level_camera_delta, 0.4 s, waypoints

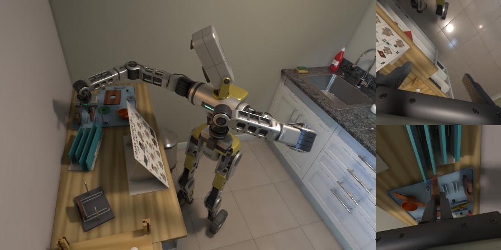R -480 874 1067, -5 95 30, -99 -1 -14, 8. L 157 702 628, 0 100 0, 79 0 -61, 110. Base. Camera 1047, 5 66 75, 100 -8 0

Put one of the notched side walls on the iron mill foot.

R542493445500500499492 L500500500
